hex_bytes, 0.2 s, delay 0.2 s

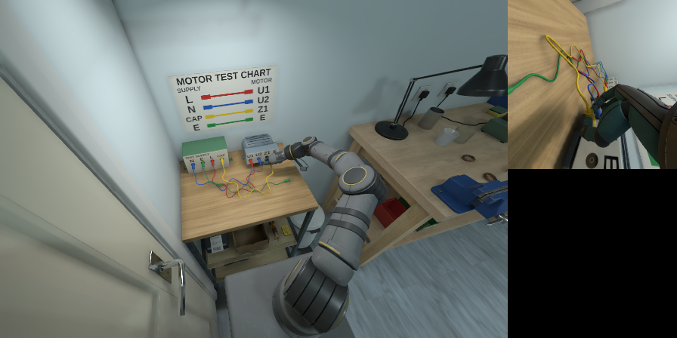R 69 637 617, -30 83 47, -94 -18 -29, 3, tips 15 27 90, 16 48 92, 6 38 53. Base. Head -14 48. Camera 694, 0 74 67, 100 0 0

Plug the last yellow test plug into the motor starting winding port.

7D37F97F9800800800FFF800800800800800800800800800800800800800800
